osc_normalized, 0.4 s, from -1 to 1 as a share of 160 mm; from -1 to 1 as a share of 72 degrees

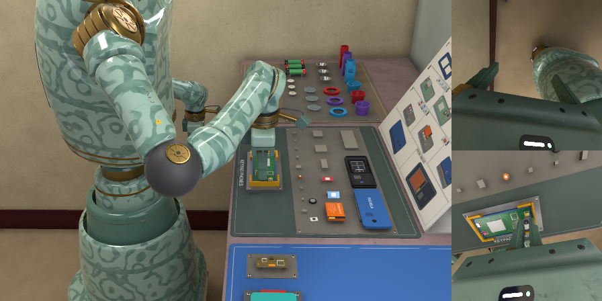R 382 -236 835, -1 -1 -100, -1 -100 1, 11. L 169 309 570, -1 -1 -100, 1 -100 1, 110. Base. Camera 366 -1147 1433, -6 86 -51, 100 5 -4

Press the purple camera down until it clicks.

[0.004, 0.004, -0.002, 0.000, 0.000, 0.000, 1.00, 0.000, 0.000, 0.000, 0.000, 0.000, 0.000, -1.00, 0.000, 0.000, 0.000]
